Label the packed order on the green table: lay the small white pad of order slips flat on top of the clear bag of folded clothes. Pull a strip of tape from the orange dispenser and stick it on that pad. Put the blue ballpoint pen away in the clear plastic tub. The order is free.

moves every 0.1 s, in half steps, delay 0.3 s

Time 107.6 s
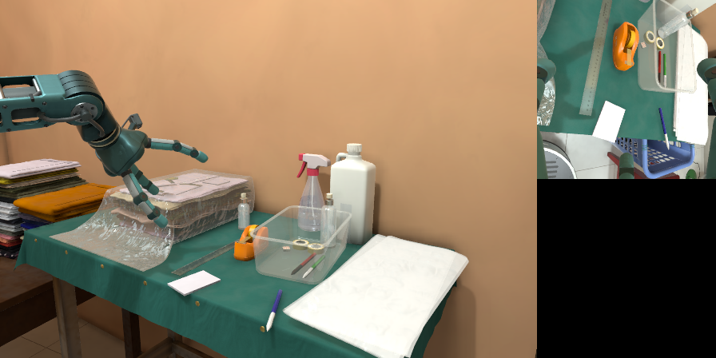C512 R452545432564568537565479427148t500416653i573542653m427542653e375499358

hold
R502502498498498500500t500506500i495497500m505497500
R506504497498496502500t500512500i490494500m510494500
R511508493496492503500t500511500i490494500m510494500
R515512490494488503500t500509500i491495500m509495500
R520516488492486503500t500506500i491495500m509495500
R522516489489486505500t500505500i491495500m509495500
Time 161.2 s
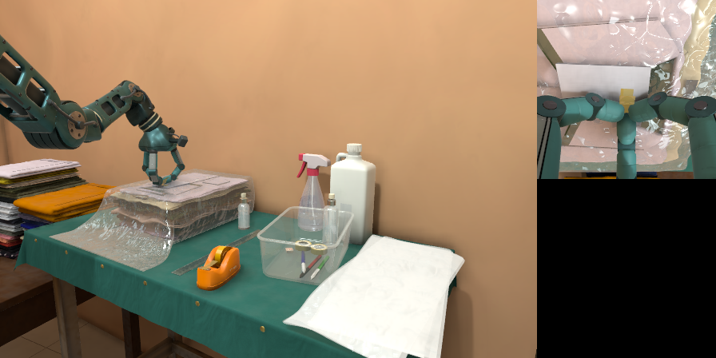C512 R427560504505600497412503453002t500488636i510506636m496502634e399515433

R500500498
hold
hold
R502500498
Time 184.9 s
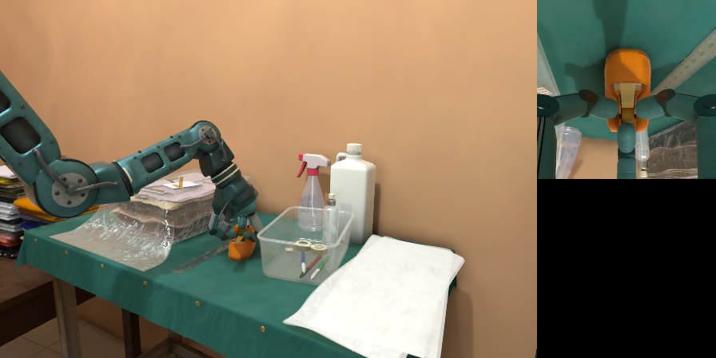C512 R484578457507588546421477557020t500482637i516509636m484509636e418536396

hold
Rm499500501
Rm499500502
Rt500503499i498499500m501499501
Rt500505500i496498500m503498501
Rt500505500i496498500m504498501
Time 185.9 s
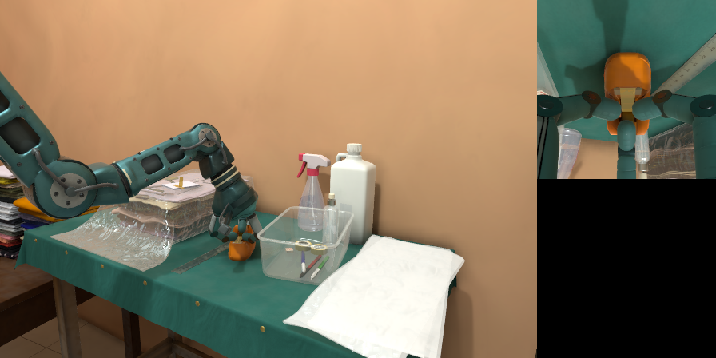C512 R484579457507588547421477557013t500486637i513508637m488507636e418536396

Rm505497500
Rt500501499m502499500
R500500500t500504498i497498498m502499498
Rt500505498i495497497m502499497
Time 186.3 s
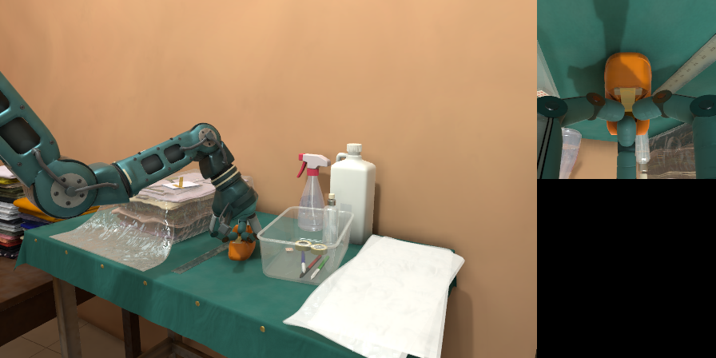C512 R484579457507588547421477557008t500488637i513508637m492505636e418536396

Ri496498498
Rt500503498m500500499
Ri497498498
hold
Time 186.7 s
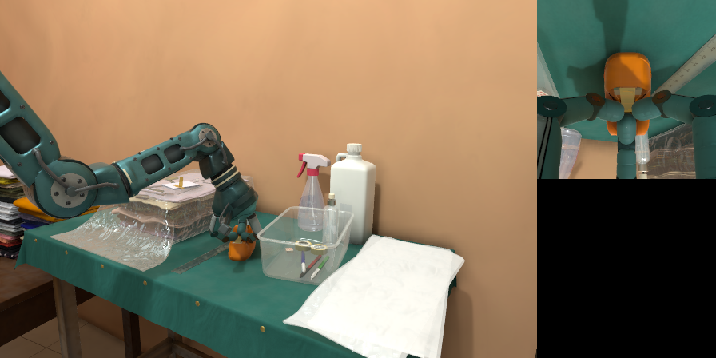C512 R484579457507588547421477557005t500488637i513508636m495503635e418536396

hold
R500500500494500499500
R500500502490500501500
R500500502488500502500
R500500502488500502500
R500500502486500502500
R500502502486500502500
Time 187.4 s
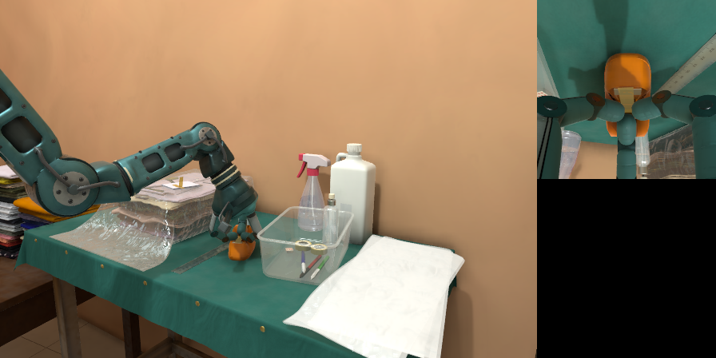C512 R484579457507590543421479557005t500489637i513508636m495503635e419535397

R500502502486500502500
R500504502488500502500
R500502502492500501500i497498498m501500500
R500500502t500503499i496498498
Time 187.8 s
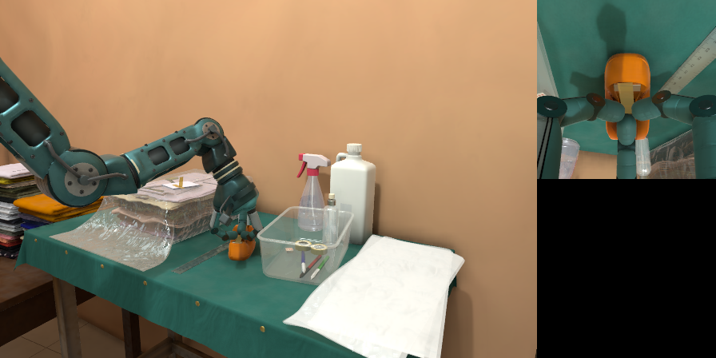C512 R484579457506594535421483559005t500489636i513507636m495503634e421532401

R500496502t500504498
R500492502m501499499
R500492500t500503498m501499499
Rt500502499i498499499m500500501
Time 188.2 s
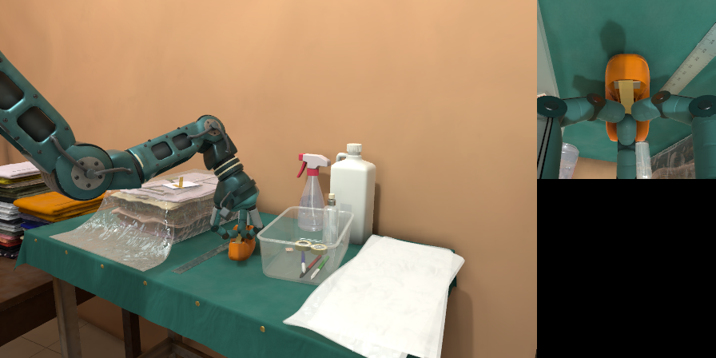C512 R484578457505595530421486560004t500489636i512507636m495503634e422531403

hold
R502500500m501500500
Rt500502500i499500501m501500501
Rt500497500i501501501m494503501
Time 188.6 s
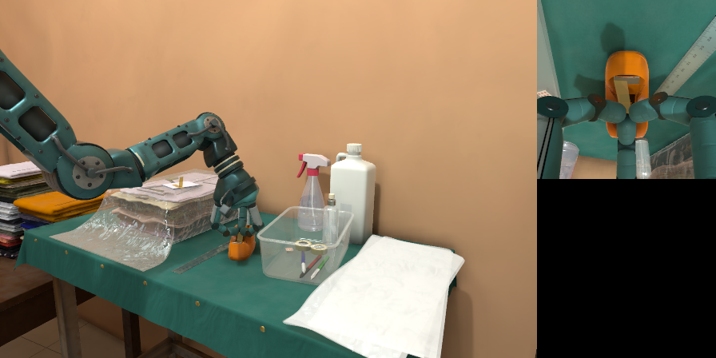C512 R484577457505595529421486560002t500490636i510506635m495503635e422531404

R499498496502500500500t500491501i506503501m490506501
R495494493506500501500
R493492489510500499500t500495500
R494492487512498498500
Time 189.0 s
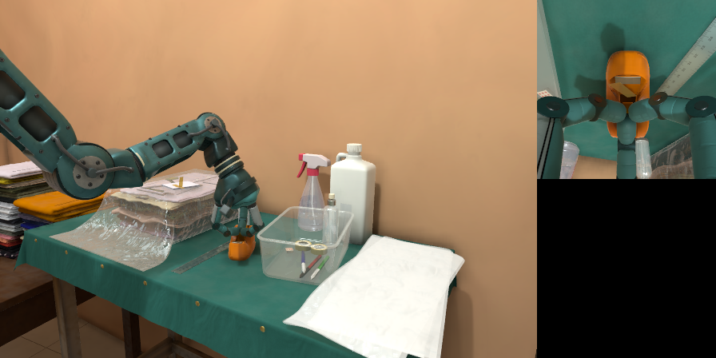C512 R484577457505595529421486560003t500490637i510506636m494504636e422531404

R494496485510498499500
R494498487510500499500
R495502489510500499500
R495504489508500499500
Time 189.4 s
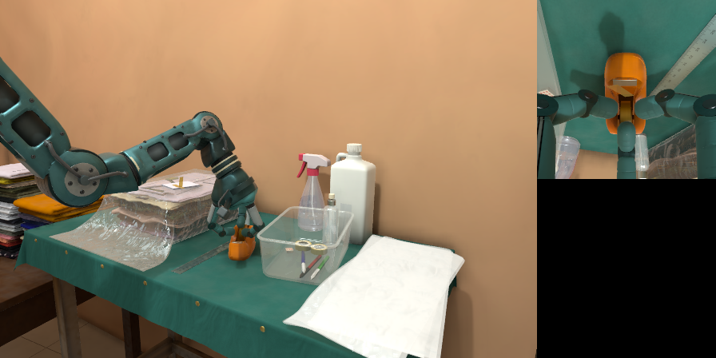C512 R483576455506593535421483559019t500482637i516509636m485509636e420533400

R497502492506500499500
R497502494504500501500
R499502496502500500500
hold
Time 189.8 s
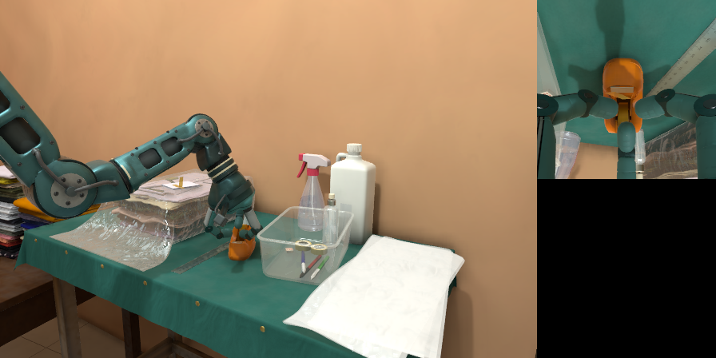C512 R482576453506591541421479557020t500482637i516509636m485509636e418536396

hold
R498504500
R498506500
R498508500
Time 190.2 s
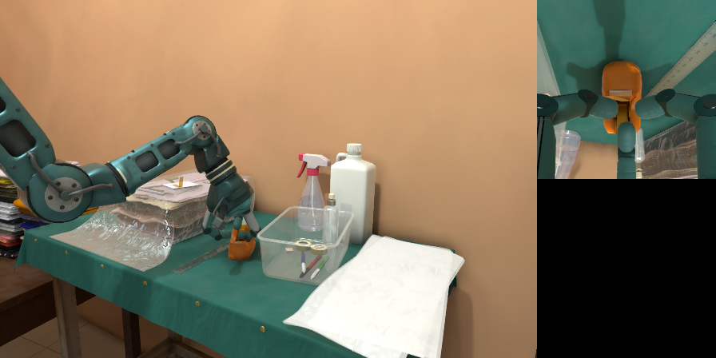C512 R482576452506590543421478557020t500482637i516509636m485509636e417537394

R500506500
R500506500
R500504500
R500504500
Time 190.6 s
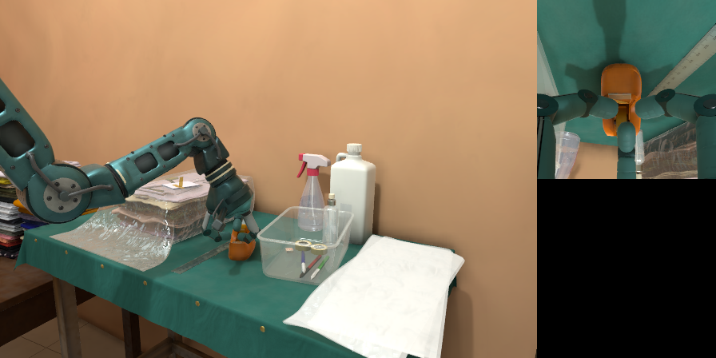C512 R481577452506590543421478557020t500482637i516509636m485509636e417537394

R500504500
hold
hold
hold
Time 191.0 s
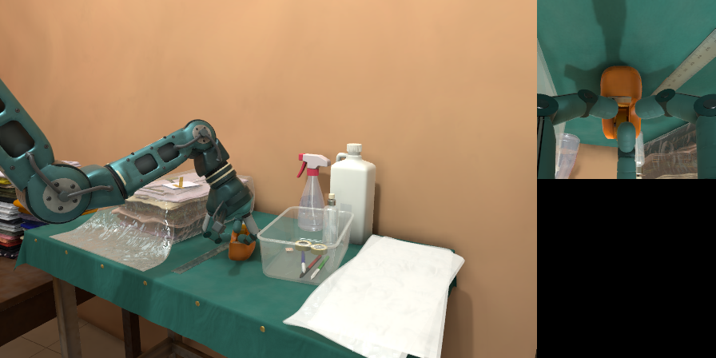C512 R481578452506590543421478557020t500482636i516509636m485509636e417537394

hold
R500492502
R503486504
R510484513494500501500
R514490520488500502500
R515494522486500502500
R512498520490500501500
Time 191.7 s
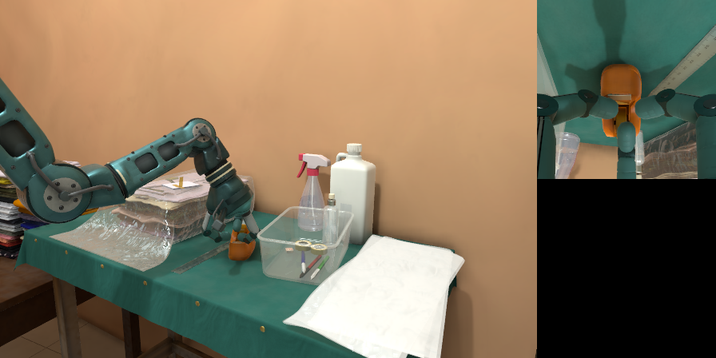C512 R482577452506590543421478557020t500482636i516509636m485509636e417537394

R505498511494500501500
hold
R500500498
hold
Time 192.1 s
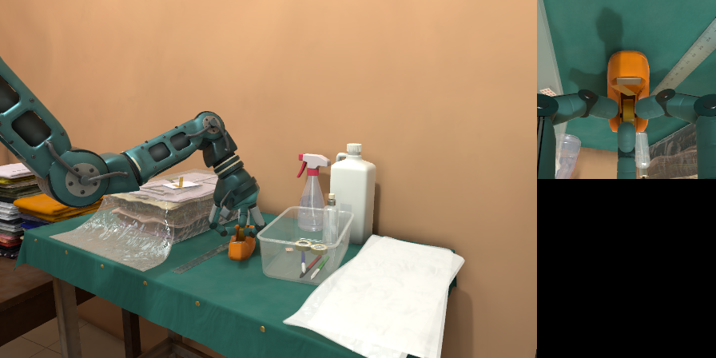C512 R484576456505593535421482559020t500482637i516509636m485509636e421532401

R500500498500498500500t500497500i502501500m498501500
R503502494498488500500t500493500i506504500m493504500
R506502487496478499500
R506502483494470499500
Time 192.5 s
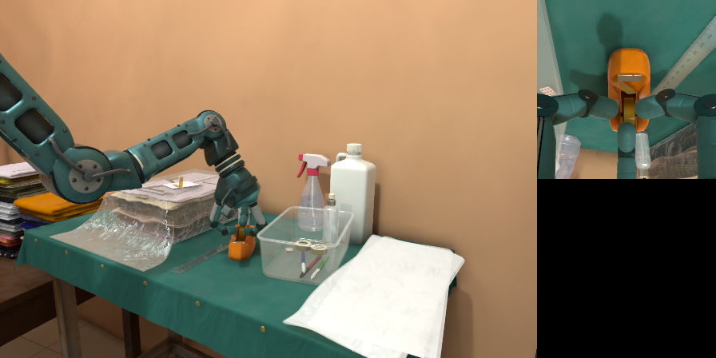C512 R484576456505594534421482559020t500482637i516509636m485509636e422532402

R506502483494470499500t500498500
R506502483494470499500
R506504483494470499500
R507504481494470499500t500499500
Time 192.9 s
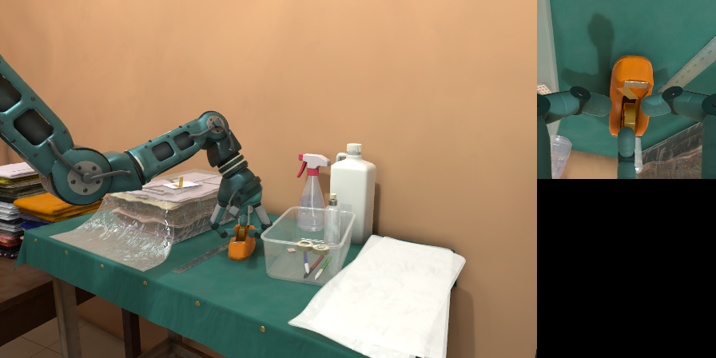C512 R485576454500595532414484548033t500475636i521512637m478512636e423532400

R507506481496472499500
R507510481496478499500
R506516485498486500500
R506520489
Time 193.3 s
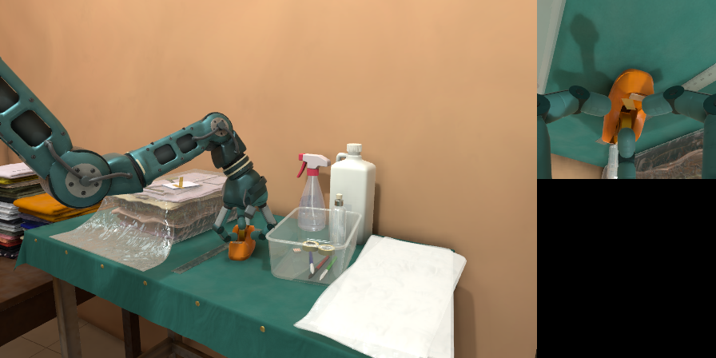C512 R486577451495596527405487529034t500475636i522513637m478513637e423533398

R503518494500498500500
R500510498
hold
hold
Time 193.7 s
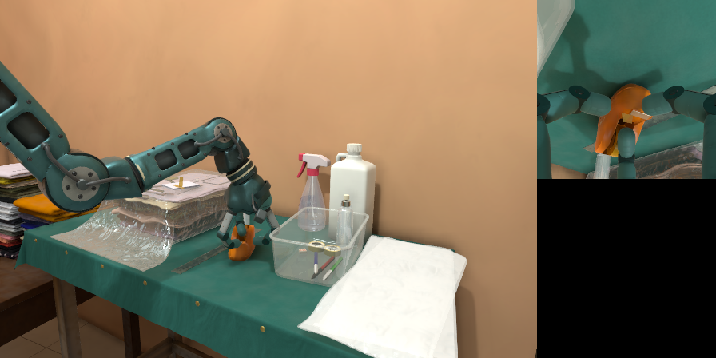C512 R487579448492597524403488519034t500475636i522513637m478513637e423533396

R500502502
R500506502
R500506502
R498506500
R498504500
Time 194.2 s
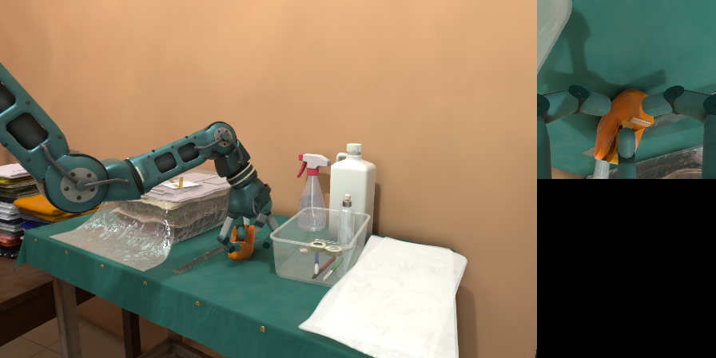C512 R487581447493597524402488518035t500474636i522513637m478513637e423534396

R500504500
R500504500t500501500m501500500
hold
hold
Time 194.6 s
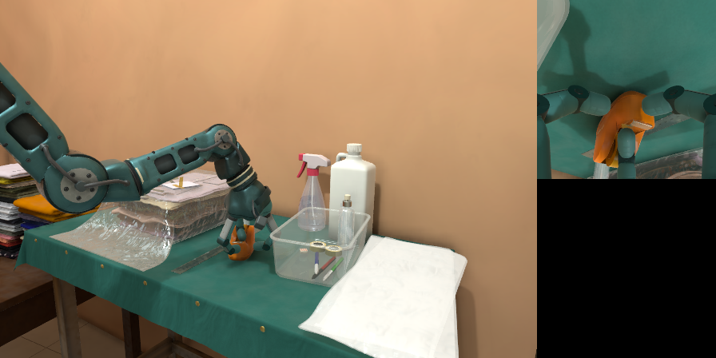C512 R487582448493597524402488518035t500474636i522513637m477513636e423534396

hold
hold
Rm501499501
hold
hold
hold
hold
hold
hold
hold
Rm502499501
hold
hold
hold
hold
hold
Rm501499500
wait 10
Rm501500500
hold
hold
hold
R499502496
R497500494
R497498492
R495498489m501499499
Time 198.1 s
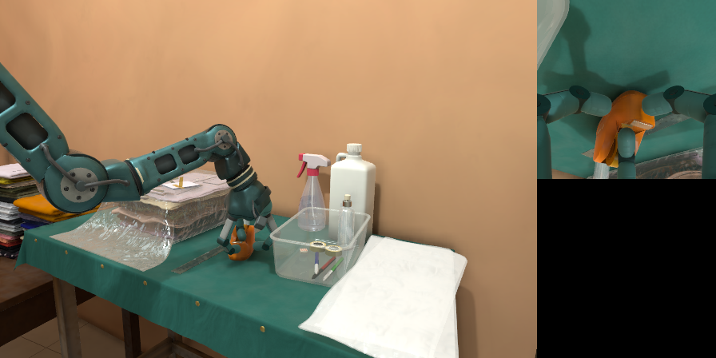C512 R487582448492597525402488518034t500475636i522513637m478513636e423534396

R495498489
R495498489
R497498492
R497498492
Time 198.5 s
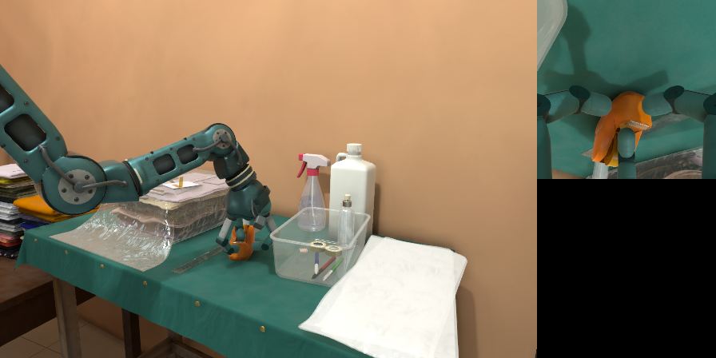C512 R486581447492597525402488519034t500475636i522513637m478513637e422534395

R497498492
R497500492m501499500
Rm500500501
hold
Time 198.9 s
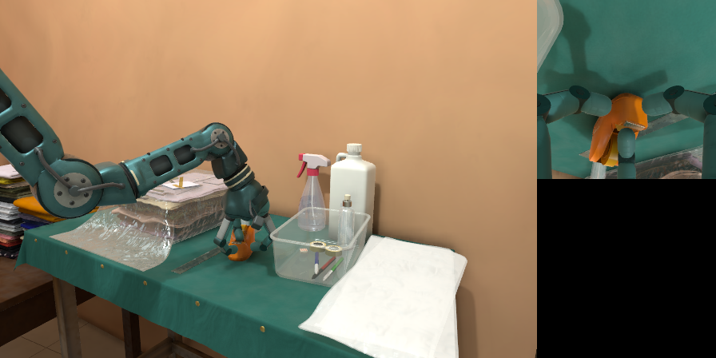C512 R485581445492597524402488518034t500475636i522513637m478513636e422535394

hold
R493486505t500503500i497499500m502499500
R485474510502502500500t500505500i496497500m504498500
R485472520504516502500m504498500
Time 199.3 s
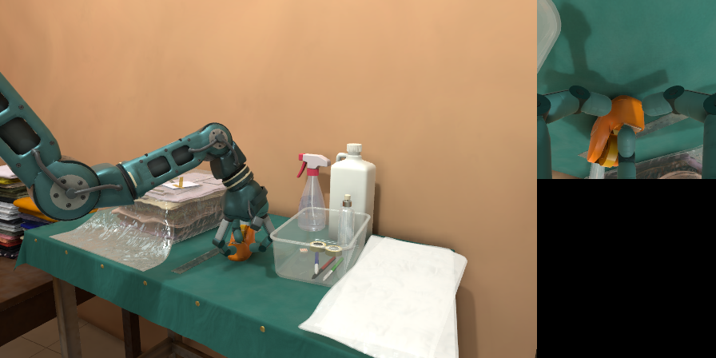C512 R485581444492597524402488518033t500475636i522513637m479512636e421536393

R490480531506530503500t500504500i496498500m504498500
R497484538508536503500t500500499i498499499m502499499
R499490540510536501500t500501500i498499500m501499500
R501492536508534501500i498499499m502499499
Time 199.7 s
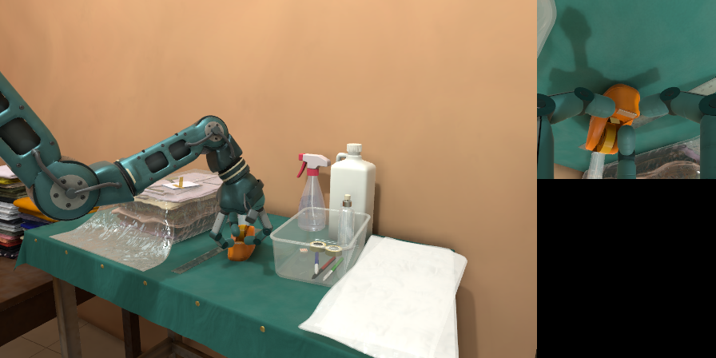C512 R483577446493596526403487522026t500479636i519511637m482511636e420536394

R502492531506528501500t500502499i496498498m504498498
R502496516504516501500t500500499i499500500m501500500
R499500506t500500501
Rt500500501
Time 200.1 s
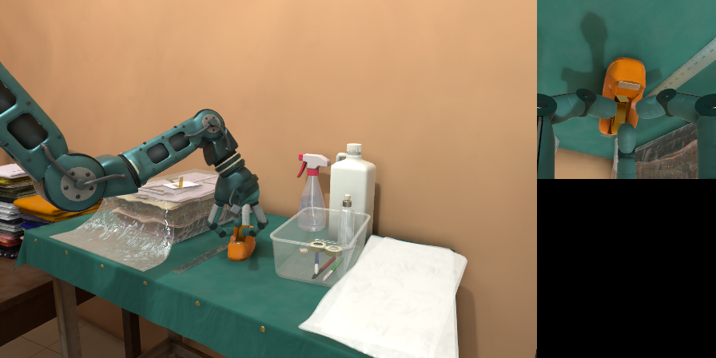C512 R483575453499595533412484545021t500481636i516509636m484509636e421534399

Ri501501501m499501501
R500496500
R498478504
R495456505
R493438509499498496500
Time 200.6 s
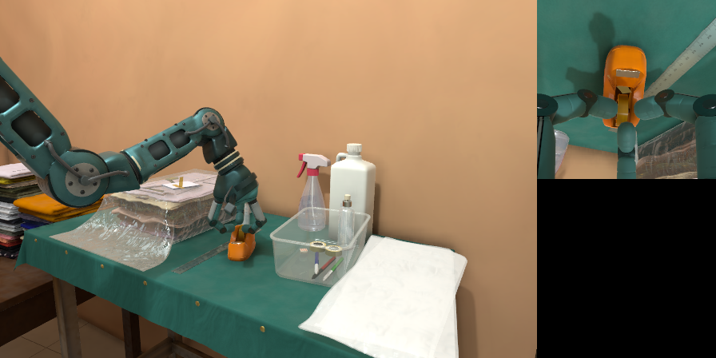C512 R483574456501594534415483551019t500481636i515509636m485509636e421533400

R491428511495494491500
R486430516490486483500
R479436523487480478500
R470448532483476476500
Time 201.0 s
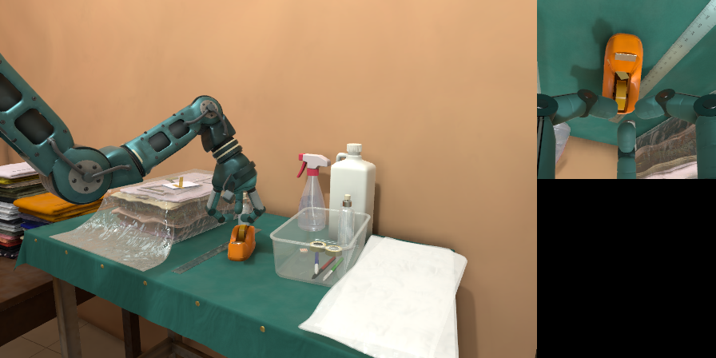C512 R482566457502594534415484550020t500482636i516509637m484509636e422532402

R463456539479474477500
R456470547476474483500
R453482552476474487500
R448492556475472493500
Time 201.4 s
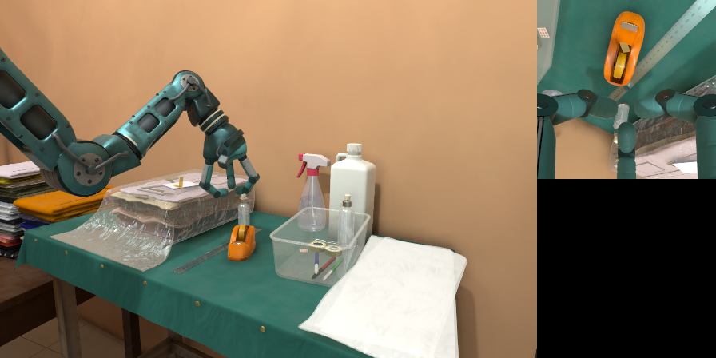C512 R478553461512596527408500540020t500482636i516509637m484509636e419530407

R448498558474470497500
R446500558476470501500
R446500558477468503500
R444498559481468508500
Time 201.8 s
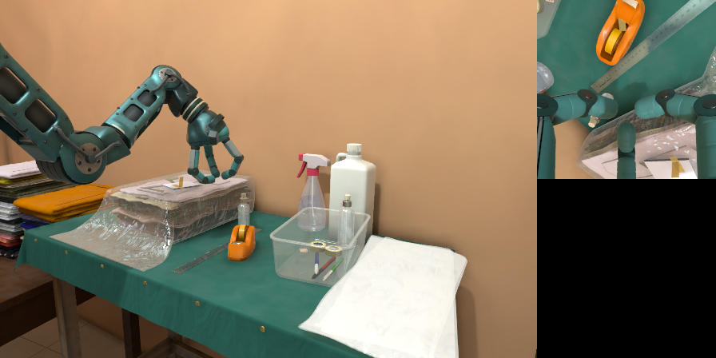C512 R469549471518598513403515520020t500482636i516509637m484509636e414527416

R442500561484466512500
R444504559490466515500
R446506556494468515500
R451508548496474512500
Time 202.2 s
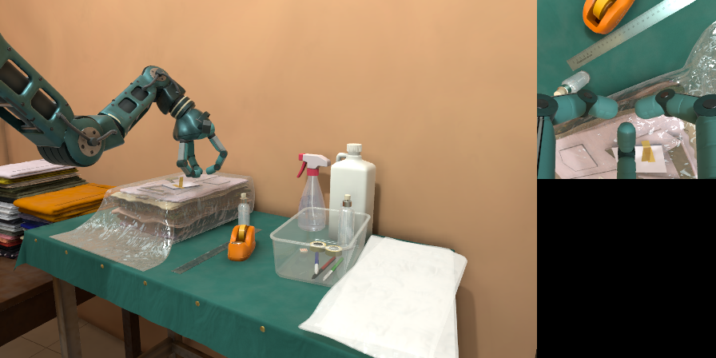C512 R458549482515599500401515496020t500482636i516509637m484509636e410520425

R459508539499480508500
R468510528501488504500
R477508521
R486506512
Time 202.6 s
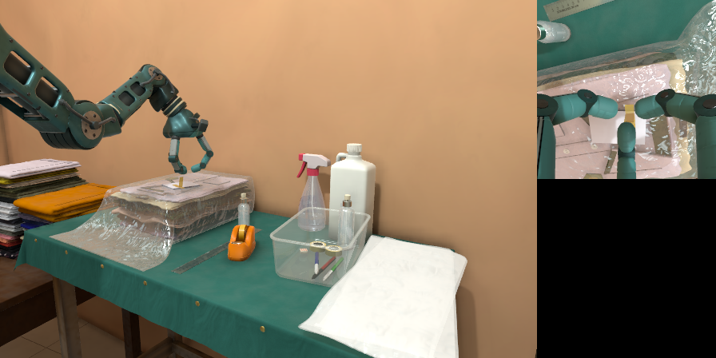C512 R446550494506600496404504474020t500482636i516509637m484509636e407514432

hold
hold
hold
hold
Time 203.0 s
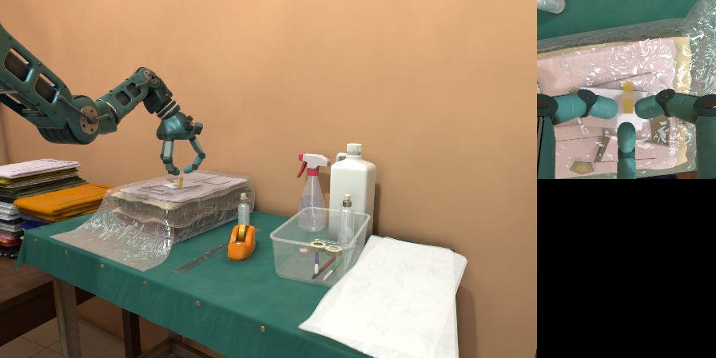C512 R441552499504600496405503468020t500482636i516509637m484509636e405512434

R500512498497498496500
R498524498493496493500
R498532498493496493500
R500530500495496495500
R500526500
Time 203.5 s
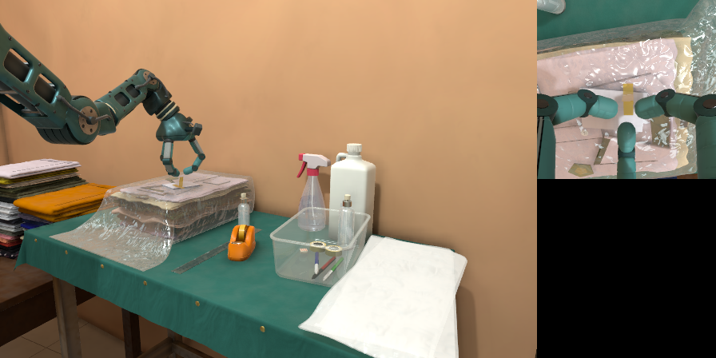C512 R441553498506600495405504468020t500482636i516509637m484509636e405513434

R500518500
R500510500
R500506500
hold
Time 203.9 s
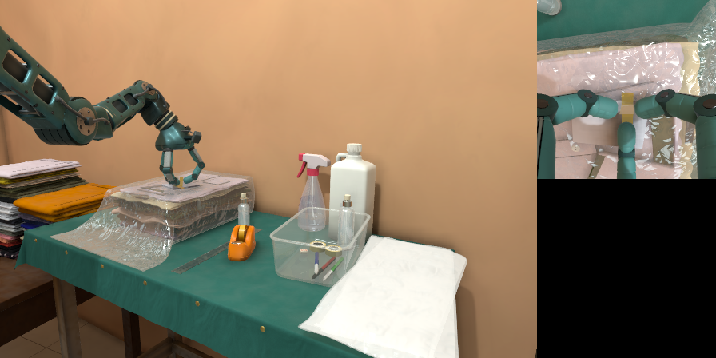C512 R441559498509599492406505466020t500482636i516509637m484509636e404513433

R500504500m499501501
R500504500
R500506500
hold
Rm498501502
Rm497502502
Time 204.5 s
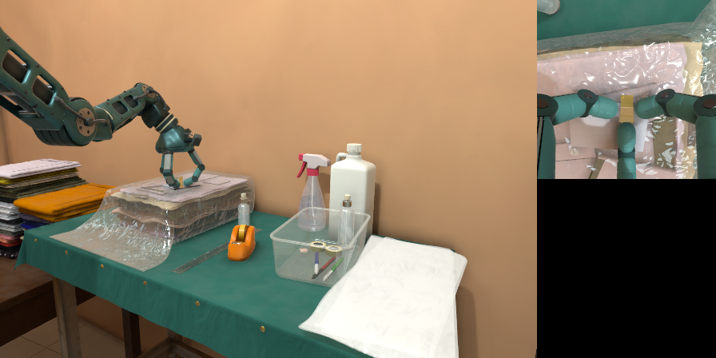C512 R441560498509599492406506466019t500482636i516509637m485509635e404513433

hold
Rm496502503
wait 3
R498506498m496502504
R498508498
R498510498
hold
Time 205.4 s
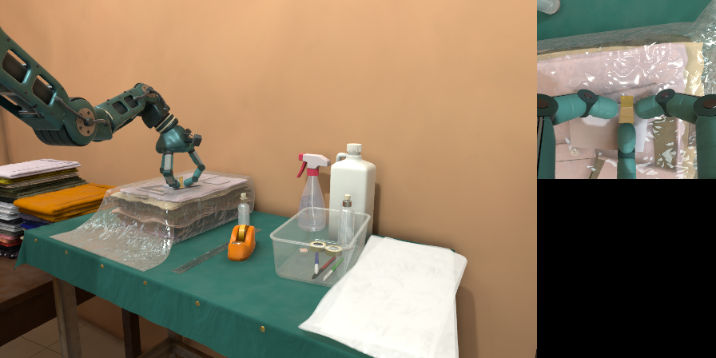C512 R441560498509599492406506466020t500482636i516509637m484509635e404513433

R500510498
R500510500
Rm495503504
hold
Rm495503505
hold
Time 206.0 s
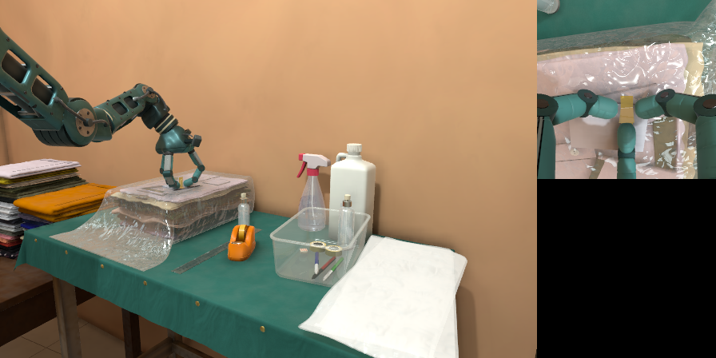C512 R441560498509599493406506466020t500482636i516509637m484509636e404514433

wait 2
R498506498
R498502498m494503505
R500498498
R500496498
R498496500
R498496500
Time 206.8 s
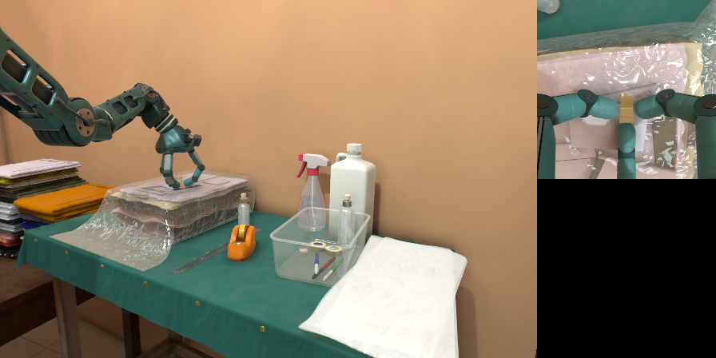C512 R441560498509599493406506466020t500482636i516509637m484509637e404514433

Rm498501501
Rm499500500
Rm501500500
Rm501499499
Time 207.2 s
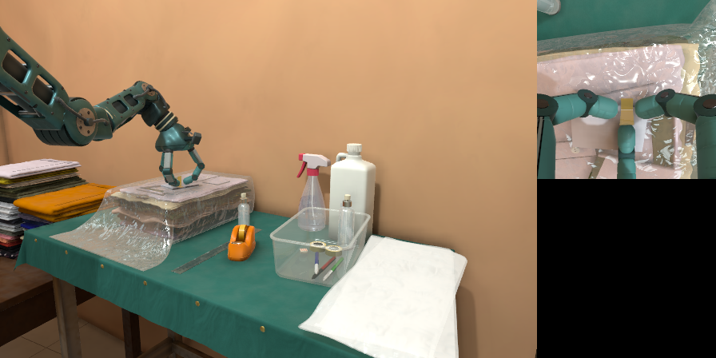C512 R441559498509599492406505466023t500482636i516509637m481511639e404513433

Rm502499499
R502500502m502499499
Rm502499498
R503500504
